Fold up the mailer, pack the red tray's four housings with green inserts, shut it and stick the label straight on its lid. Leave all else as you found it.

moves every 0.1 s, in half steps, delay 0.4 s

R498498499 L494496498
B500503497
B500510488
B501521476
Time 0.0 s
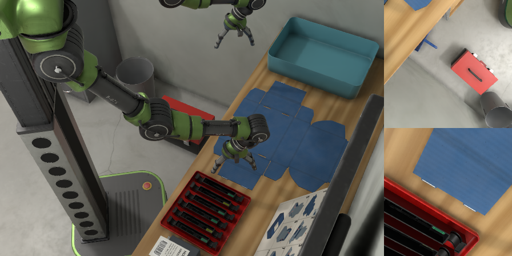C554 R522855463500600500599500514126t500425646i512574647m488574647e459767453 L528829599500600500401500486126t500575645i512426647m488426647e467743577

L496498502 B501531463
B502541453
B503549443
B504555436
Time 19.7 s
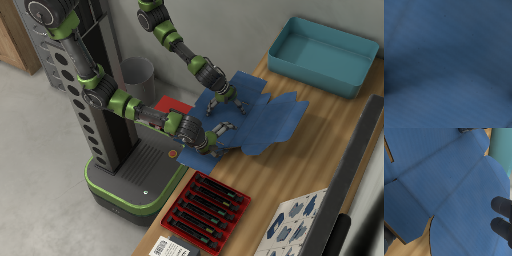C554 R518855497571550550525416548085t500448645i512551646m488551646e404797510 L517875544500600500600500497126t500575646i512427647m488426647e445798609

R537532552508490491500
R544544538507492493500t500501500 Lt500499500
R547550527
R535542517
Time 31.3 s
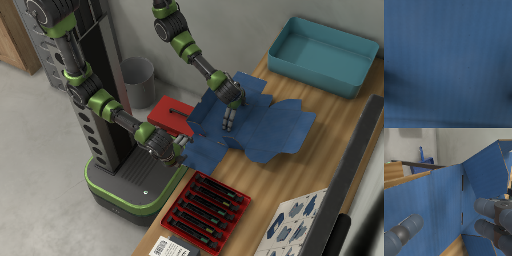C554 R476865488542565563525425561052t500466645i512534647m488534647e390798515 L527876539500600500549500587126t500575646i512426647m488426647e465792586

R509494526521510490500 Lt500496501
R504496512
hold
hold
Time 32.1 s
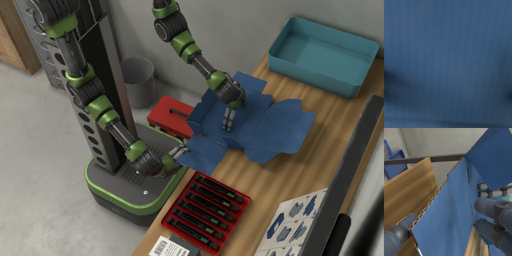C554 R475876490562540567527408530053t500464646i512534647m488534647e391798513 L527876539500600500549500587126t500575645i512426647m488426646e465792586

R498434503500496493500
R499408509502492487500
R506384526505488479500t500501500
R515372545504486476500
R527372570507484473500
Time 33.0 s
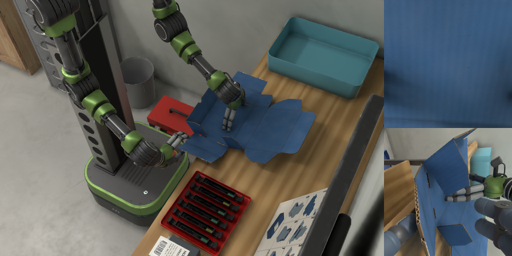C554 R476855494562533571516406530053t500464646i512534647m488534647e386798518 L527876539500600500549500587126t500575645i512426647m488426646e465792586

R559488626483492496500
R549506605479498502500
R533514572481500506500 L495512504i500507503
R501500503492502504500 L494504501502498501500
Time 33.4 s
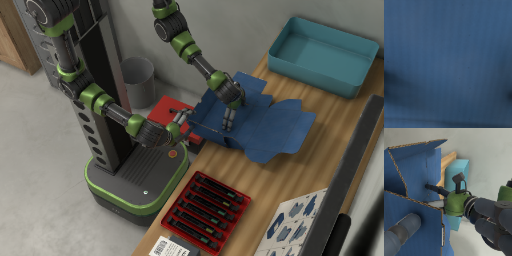C554 R484841511559525577501405531053t500464646i512534647m488534647e381798521 L527876539500600500549500587126t500575645i512426646m488426646e465792586

R468486437507502500500 L494494501499496502500t500493501i500510502m500507501
R439494380513506502500 L499484509487496508500t500494500i500507500m500506500
R424514350514510507500t500499501 L505476518476498513500t500491500i500508500m500508500
R416534340505512513500 L510472524466500518500i500499500m500501500
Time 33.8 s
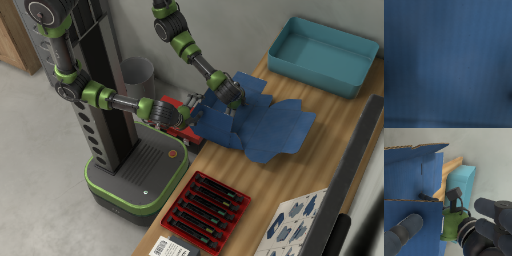C554 R492841526557534575501408540051t500466645i512534647m488534647e379798519 L527876539501600500549500587126t500575645i512426646m488426646e465792586

R423534344494512523500i500499500m500499500 L512472528462502520500t500489503i500507502m500508502
R462494386476506542500 L513476531459500520500t500478503i500517502m500517502
R510450436462500559500t500501500 L514480532459500520500t500498499i500501499m500501499
R560438505464504565500i500499500m500499500 L514484532459500520500t500496498i500503498m500504498
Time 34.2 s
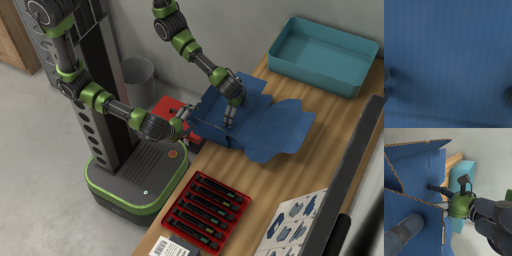C554 R483841508559531575505406535051t500466645i512534647m488534647e380798521 L527873540496600492547509588116t500568646i512435647m488434647e464793589

R591458558471514563500 L516488533459500520500t500497497i500505498m500505498
R603500591475520553500t500505499i500496499m500496499 L514492532459500520500t500492499i500508499
R602534602476518545500t500501500i500499500m500499500 L513494531460500519500t500490499i500510499m500511499
R596562600477516537500t500505499i500496499m500496499 L510494521471500514500t500489500i500511500m500511500
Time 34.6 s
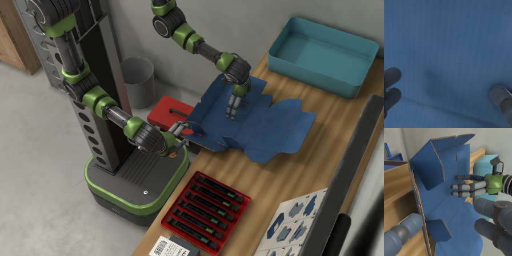C554 R478841492552551568526414545050t500466646i512534647m488534647e386798518 L529870544484595472545532583095t500555647i512443648m488442648e462795596

R590580594477514530500t500501500i500499500m500499500 L505496513t500495500i500512500m500512500
R586590586473514525500t500499500 Lt500495500i500505500m500505500
R584594582471518521500 Lt500497500i500505500m500505500
R578592581468522514500 Lt500491499i500505499m500505499
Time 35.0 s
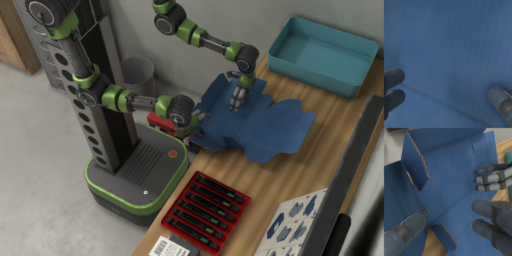C554 R494841504539573556553433551046t500469645i512532647m488532647e399798511 L531868548474584452540554574080t500548645i512451647m488451646e463796601

R569586577467528509500 Lt500498500i500502500m500502500
R555572565472528502500 Lt500489498i500509499m500509499
R540558552478524500500 L497496501t500503500i500499500m500499500
R521546529 L497484501
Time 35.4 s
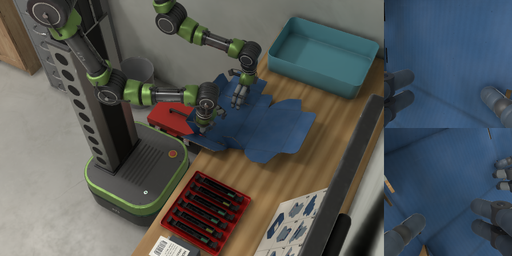C554 R508856517531585542567449554045t500468645i512531646m488531646e414795512 L532868549472581448539559571065t500541645i512459647m488459647e464796602

R508540513 L495472507499500502500t500506501
R501536503 L486474541495500504500t500503501m500497501
R498532499 L475484585493498507500t500503500i500497500m500497500
R496522499 L465496621490496508500t500502500m500498500
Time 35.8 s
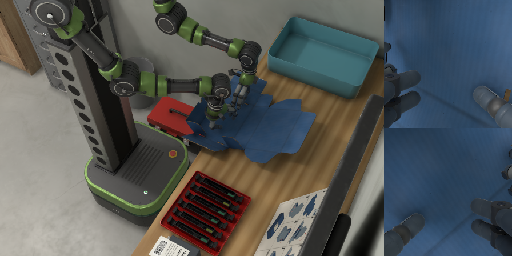C554 R517867526533591524575459551045t500468645i512531646m488531646e426791517 L532868549472581448539559571054t500536645i512464646m488464646e464796602

R497516501501500498500 L460500638491494506500t500502500i500497500m500498500
Rt500497502 L463502642493494503500
Rt500495502 L463502642494490501500t500502500i500498500m500498500
Rt500494503 L453506635489478505500m500498500
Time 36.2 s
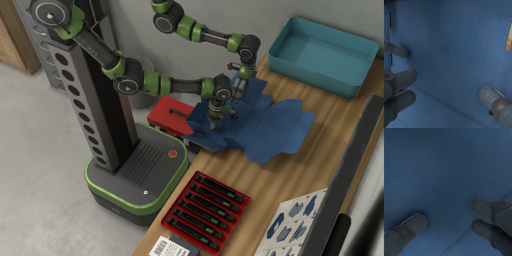C554 R518872527534592522576460551043t500470644i512531646m488531646e430789518 L530864557470579446537561570064t500541645i512460646m488460646e461796604

L439508620479462512500
Rt500493503 L428506576460454519500
R501514503t500492503 L425500531445456520500
Rt500491503 L437494493443466512500
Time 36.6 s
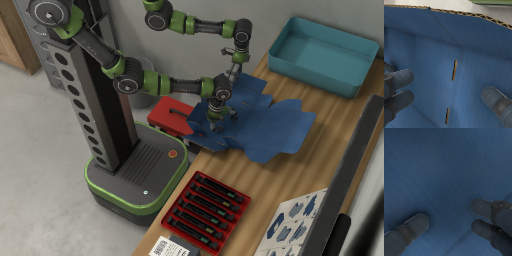C554 R517873527533592521577460551041t500472644i512531646m488531646e430789518 L525865579471576442533565569068t500543645i512458646m488458646e452798610

Rt500491503 L454490478451478505500
Rt500490503 L475490480468488500500
hold
Rt500489503
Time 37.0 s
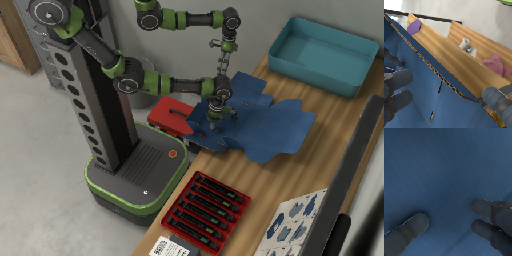C554 R518872527533592521577461551042t500472645i512531646m488531646e431789518 L514865591481559422511581558069t500544645i512458646m488457646e441798612

hold
Rt500488502
Rt500488502
hold
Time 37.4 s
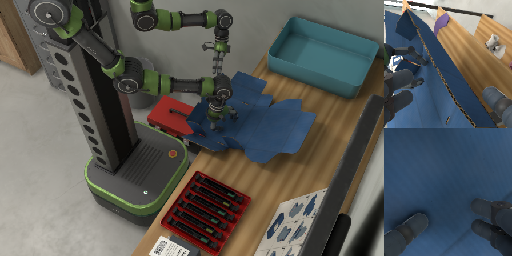C554 R518872527533592521577461551042t500471645i512531646m488531646e431788518 L510863588486544411507590544069t500544645i512458646m488457646e436798610

Rt500488502
L502500497
Rt500488502 L503502495
Rt500487502
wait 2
Rt500487502
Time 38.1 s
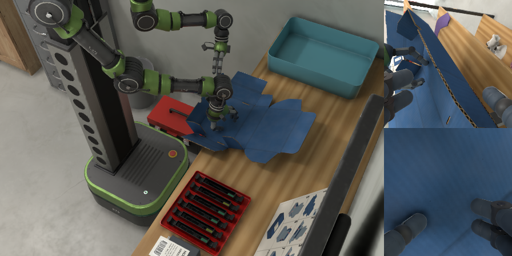C554 R518872527533592521577461551044t500470645i512531646m488531646e431788518 L510863588486544411507590543069t500544645i512458646m488457646e436798610

hold
Rt500486502
L504498498
L509496497
L520490492500504500500
L532482486500506500500
Rt500486502 L544474475500512500500
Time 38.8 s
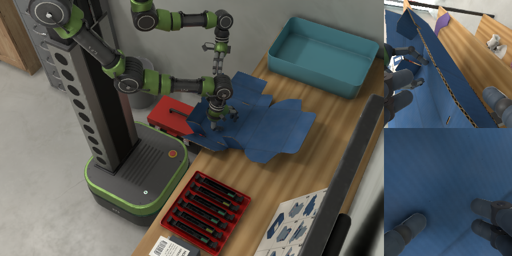C554 R518872527533592521577461551044t500469645i512531646m488531646e431788518 L510863587486544411507590543069t500544645i512458646m488457646e437798610

L551468462500518500500
L549466446500522500500
L541468431500524500500
Rt500486502 L526474421497526501500
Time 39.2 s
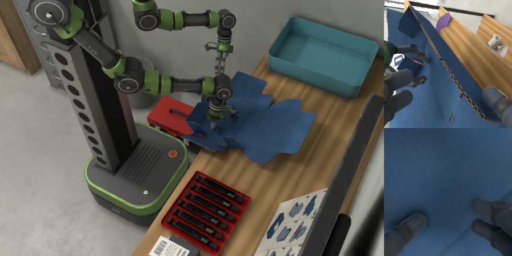C554 R518872527533592521577461551044t500469645i512531646m488531646e431788518 L513862586484544411507590543069t500544645i512458646m488457646e439798611

Rt500486502 L509482416493526503500
L491490418488526504500
L475502424485526504500
L461510434484524506500
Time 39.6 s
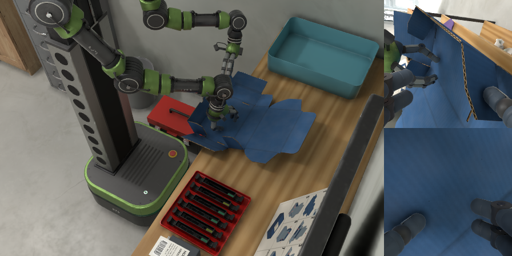C554 R518872527533592521577461551045t500469645i512531646m488531646e431788518 L520857578474544414512590542070t500545645i512458646m488457646e447798612

Rt500485502 L450518446485524507500
L444522461485520507500
L442524475488514506500
L450524487
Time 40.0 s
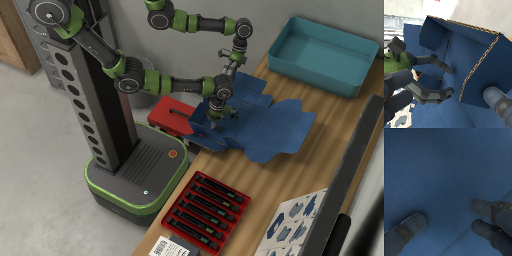C554 R518872527533592521577461551045t500469645i512531646m488531646e431788518 L518855565461538416516592535070t500545645i512458646m488457646e453798611

L466516493
L493504500500498500500
L530484506504494498500t500499501
L560472519511488495500
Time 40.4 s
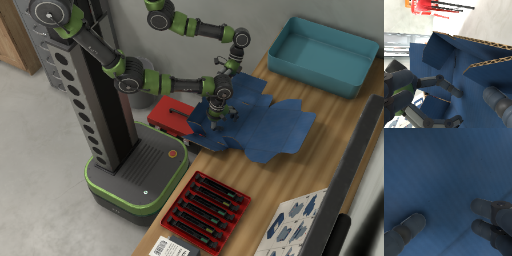C554 R518872527533592521577461551045t500469645i512531646m488531646e431788518 L510859560451531418516595526070t500544645i512458646m488457646e453798610

L572466540515480493500
L566472560517476493500
L553480578515476493500t500501499
L556492573515482489500t500502499i500498500m500498500
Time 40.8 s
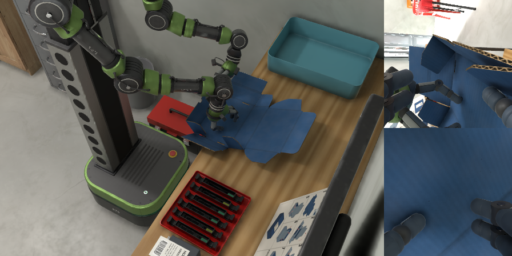C554 R518872527533592521577461551045t500469645i512531646m488531646e431788518 L509859560452531418516595527069t500544646i512458646m488457646e451798611

L579506540516492477500
L608516506519502465500t500504500i500496500m500497500
L626522480522510454500t500503500
L633524470524514451500t500504500i500496500m500496500
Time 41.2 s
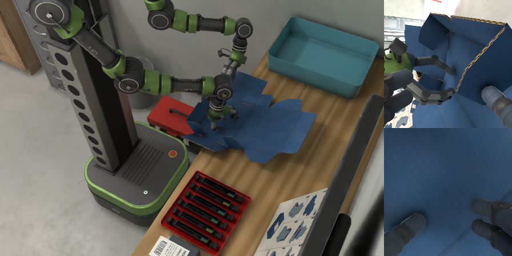C554 R518872527533592521577461551045t500468645i512531646m488531646e431788518 L520855569464539416516592536069t500543646i512457646m488457646e453798611

L634524468526514448500
L635522467526516445500t500504500i500496500m500495500
L634522464525516442500m500497500
L620526454516504455500
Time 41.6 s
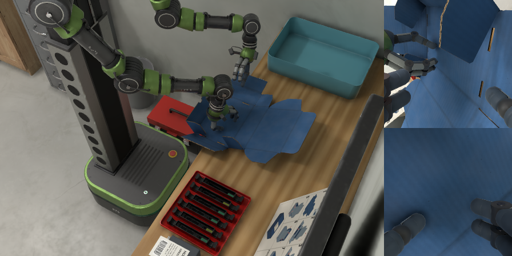C554 R518872527533592521577461551045t500468645i512531646m488531646e431788518 L536857571472553420532584544075t500547645i512454646m488455646e460797611

L588530439495480482500
L548530434476458513500
L508524442468444539500
L483506464470448547500
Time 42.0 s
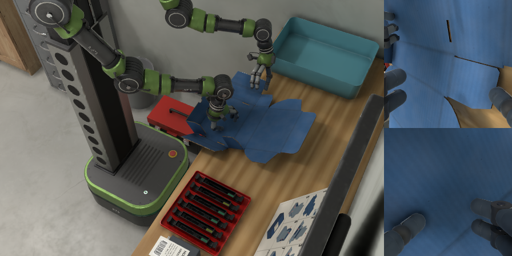C554 R518872527533592521577461551045t500468645i512531646m488531646e431788518 L558862566483570430558564550083t500551645i512451646m488450647e472794608

Rt500485503 L469484488477466537500
L462462505484484520500
L450446512486496510500
L439440507487502505500
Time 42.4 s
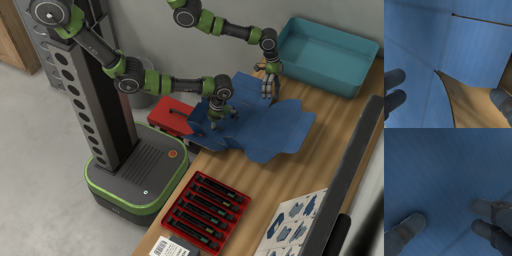C554 R518872527533592521577461551045t500468645i512531646m488531646e431788518 L566866556494562421543572554084t500551645i512450646m488450647e481790605

L430442495485504504500
L426452480485504504500
L425466465485506504500
Rt500485501 L427482454485510504500
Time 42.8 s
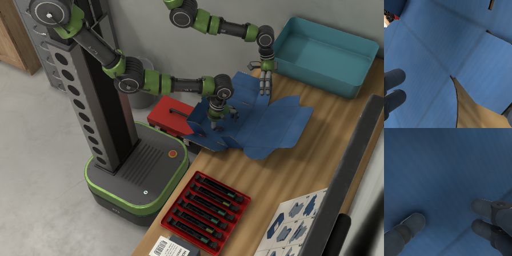C554 R518872527533592521577461551045t500468646i512531646m488531646e431788518 L560860556495553415528582550084t500552645i512450646m488450647e477792607

L434500445485512504500
Rt500486501 L446514441485512504500
L463526441486510503500t500499500
L479540442487508501500
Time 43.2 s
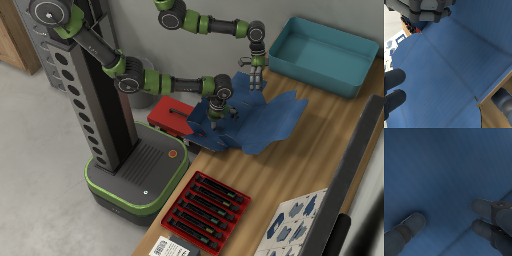C554 R518872527533592521577461551045t500468646i512531646m488531646e431788518 L548853554492546412527586543085t500552645i512450646m488450647e465796608

L492552445492506502500
L500552454
L502536470
L501508496
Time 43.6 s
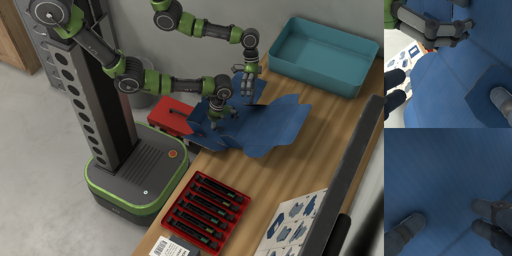C554 R518872527533592521577461551045t500468646i512531646m488531646e431788518 L540854545486539409528590535084t500552645i512450646m488450647e461797608

L498468528503498499500
L503444556507494497500
L518440573512490496500
L533454579514488497500
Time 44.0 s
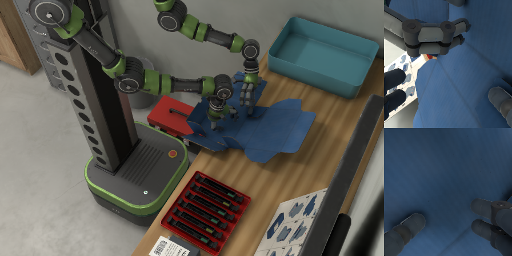C554 R518872527533592521577461551045t500468646i512531646m488531646e431788518 L540861538484537408528591531083t500550645i512450646m488450647e465795606

L549476580514490497500
L559490565510502490500t500501500
L568490532504524473500
L568486493495544458500
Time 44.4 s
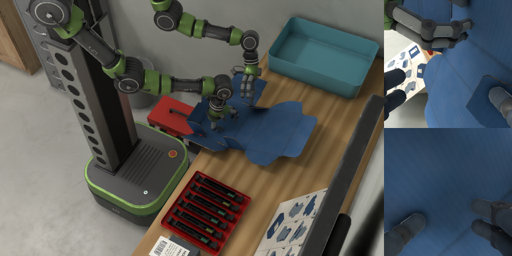C554 R518872527533592521577461551045t500468645i512531646m488531646e431788518 L541854546487541409528589536083t500551645i512450646m488450647e461797608

L562482463488558450500
L545482446478556461500
L521488442470538484500
L499496446467518509500
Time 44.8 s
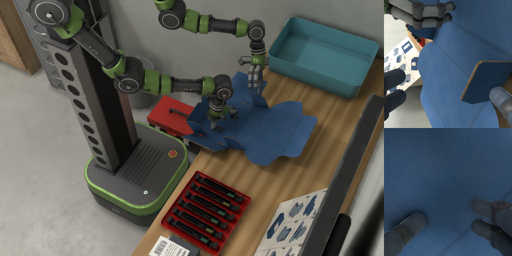C554 R518872527533592521577461551045t500468645i512531646m488531646e431788518 L550852555488545412536585538084t500551645i512450646m488450647e465796609

L486502454469502524500
L483502464476496525500
L488502479485496519500
hold
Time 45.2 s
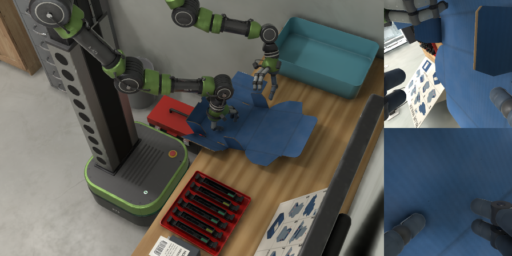C554 R518872527533592521577461551045t500468645i512531646m488531646e431788518 L556849547471538412559580515084t500551645i512450646m488450647e479791606

L498500496
hold
hold
hold
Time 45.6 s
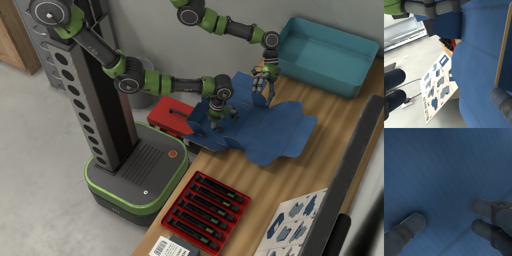C554 R518872527533592521577461551045t500468645i512531646m488531646e431788518 L554849542468523408548587505084t500551645i512450646m488450647e484789605

L492504504
L483506510
L468496519
L454482524
L442476528
L434478532
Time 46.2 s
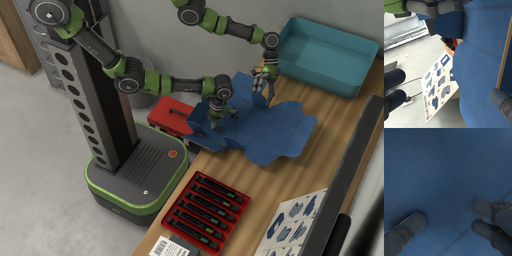C554 R518872527533592521577461551045t500468645i512531646m488531646e431788518 L554849542468522408547588504084t500551645i512450646m488450647e485788605

L433486534
R496516499 L430494534
R494500501 L432504535
R493478503504500498500t500485502i500501500m500501500 L436512533
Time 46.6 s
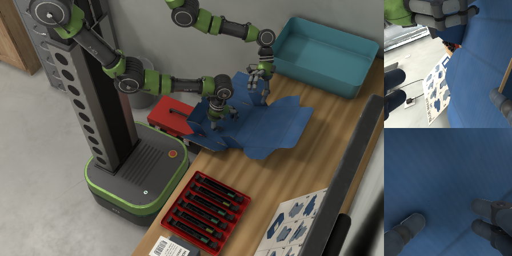C554 R518872527533592521577461551045t500468645i512531646m488531646e431788518 L548848546468522408548588504084t500551645i512450646m488450647e477792607

R480440501519492501500 L451512525
R462402495535482505500t500486500i500504500m500504500
R444376486556472497500t500501499
R427372476570466487500t500497498i500504500m500504500 Lt500502500
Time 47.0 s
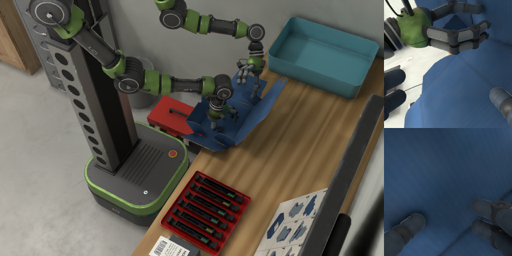C554 R518872527533592521577460551046t500468646i512531646m488531646e431788518 L538846551468522408548588505084t500551645i512450646m488450647e465796610

R405386468582474476500t500510498i500494499m500494499
R386406465589486469500t500504499i500506500m500506500 Lt500503500
R365440460591504470500
R354472458589520477500t500499500i500509501m500509501
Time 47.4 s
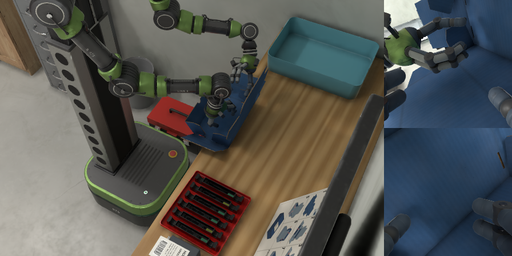C554 R514860527530588536574454549063t500453647i512533646m488533646e424792516 L533847554468522408548588504083t500550645i512450646m488450647e459797611

R353512456581532481500t500497500i500507500m500507500
R358544460574542481500t500497500
R367570471566554478500t500495500i500505500m500505500 L497502501
R376584482565566477500
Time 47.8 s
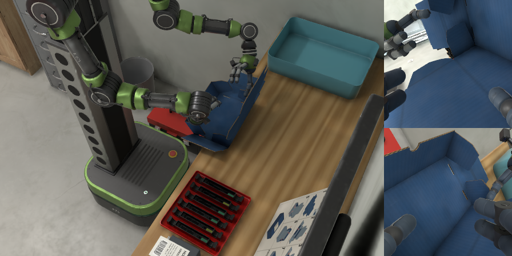C554 R499844523536559573562427529060t500459645i512536646m488536646e406797511 L533847554468522408548588504083t500551646i512450646m488450647e458797611

R392588491559576482500t500495500i500505500m500505500
R411588492555582492500
R440584481554584510500 Lt500503499
R471578468551582528500
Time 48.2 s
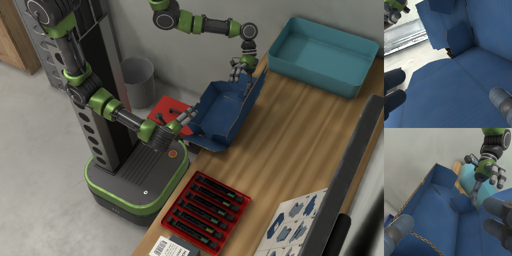C554 R479846518552525582555417490068t500457645i512542646m488542646e387798517 L532847554468522408548588504084t500551646i512450646m488450647e459797611

R504564456541564536500
R528548456525542537500
R539532461508518530500 Lt500503500
R540518470496504519500
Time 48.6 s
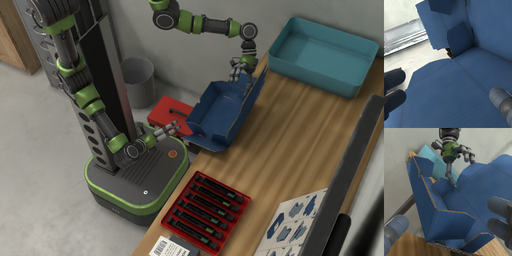C554 R462861515585494552531426440078t500452645i512547647m488547647e379797528 L532847554468522408548588504084t500551646i512450646m488450647e459797611

R530508482492498512500
hold
hold
hold
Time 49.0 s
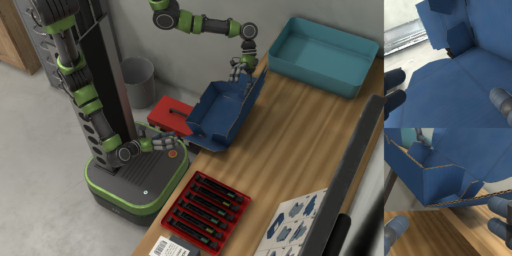C554 R465870507597504526523444421079t500451645i512547646m488547646e379797529 L532847554468522408548588504084t500551645i512450646m488450647e459797611

hold
hold
hold
R496500499
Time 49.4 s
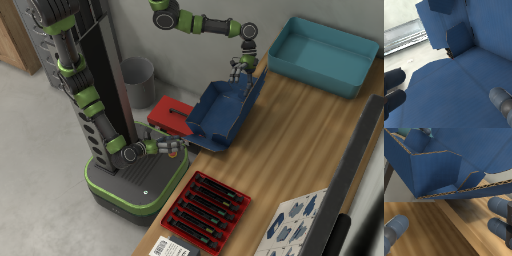C554 R469871505596509526526443423079t500451645i512547646m488547646e380797526 L532847554468522408548588505084t500551645i512450646m488450647e459797611

hold
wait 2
R503490502489480485500 Lt500504500
R509478508477464474500
R520458531472466473500
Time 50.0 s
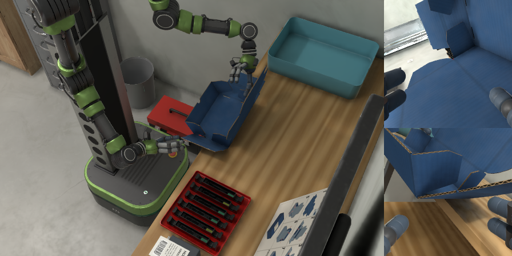C554 R468871505596509526527442423079t500451645i512547646m488547646e380797526 L532847554468522408548588505084t500551645i512450646m488450647e459797611

R529442559475480483500
R539438588478498497500
R541442599481506506500 L494504501
R537456579481498514500 L488506506
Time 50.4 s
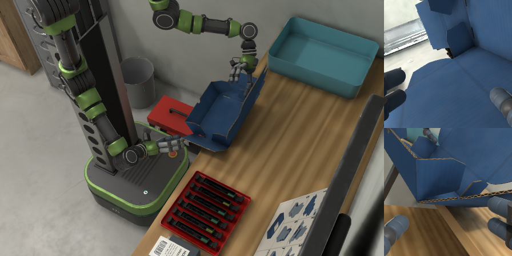C554 R469869506593504536530435430079t500451645i512547646m488547646e382798524 L532847554468522408548588504084t500552646i512450646m488450647e459797611

R530470548483486515500 L480512508
R521484519486484513500i500501500 L479518510
L481524506t500503499
L488526504
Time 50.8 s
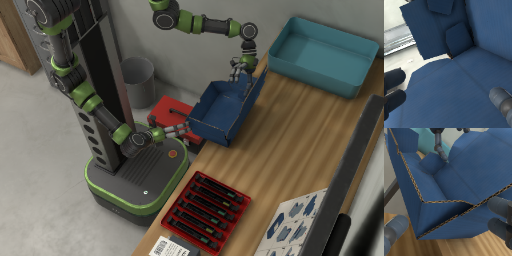C554 R476861518592508539531427440079t500451645i512547646m488547646e373796528 L532847554468522408548588505084t500551646i512450646m488450647e458797611

R504498498499498504500 L491528503
R521492490503504517500 L493526503t500508499
R542488481507508532500 L493522503t500512499
R556484475510510538500 Lt500515499
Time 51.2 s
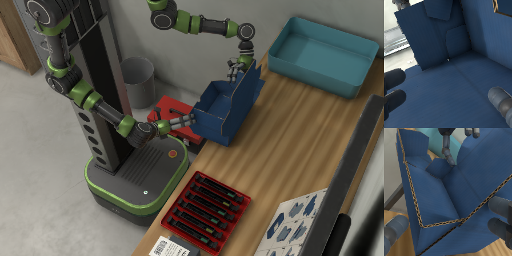C554 R479858522588516544540425447079t500451645i512548646m488547646e370796526 L530849556468522408548588505081t500549646i512450646m488450647e456797611

R557486474507510536500i500500501 Lt500517498
R542490481505506525500 Lt500519498
R527494489 Lt500521497
R512498496i500498500 Lt500523497
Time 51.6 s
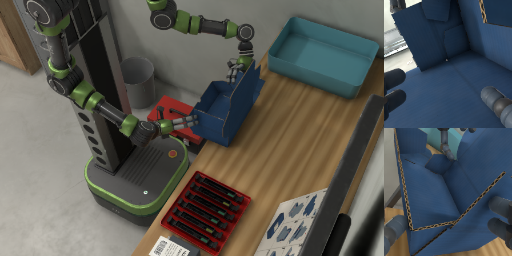C554 R482857520587524542546430445080t500451645i512549646m488547646e372796525 L530850556469523408550586504075t500542646i512450646m488450647e457797611

Lt500525497
Rt500502500 Lt500526496
Lt500527496
Ri500498500 Lt500527495
